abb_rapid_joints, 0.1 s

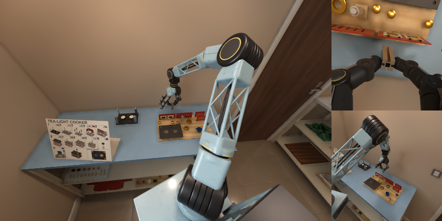R joints 55 44 46 99 -37 54 -67, 690 -255 1060, 0 2 -100, 28 96 2, 15, tips 0 -20 175, 30 99 175, 0 18 178, -30 99 175. Torso joints 604. Base. Camera 12 165 1758, 63 -33 -70, -46 -89 0
MoveAbsJ [54.9,44.2,46.5,99.3,-37.3,53.8,-67.3], vmax, fine, tool0;
g_MoveTo 14.9;
Set_thumb [0.0,-20.2,175.2];
Set_index [30.3,99.2,175.0];
Set_middle [0.0,18.0,177.7];
Set_ring [-30.3,98.8,175.3];
Set_torso [603.7];
Set_base [0.0,0.0,0.0];

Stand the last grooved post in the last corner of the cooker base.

MoveAbsJ [49.7,45.6,47.3,97.5,-38.3,54.4,-65.8], vmax, fine, tool0;
g_MoveTo 0.2;
Set_thumb [0.0,-9.3,171.3];
Set_index [30.3,99.0,175.1];
Set_middle [0.0,0.2,170.8];
Set_ring [-30.3,98.6,175.4];
Set_base [0.1,0.0,0.0];
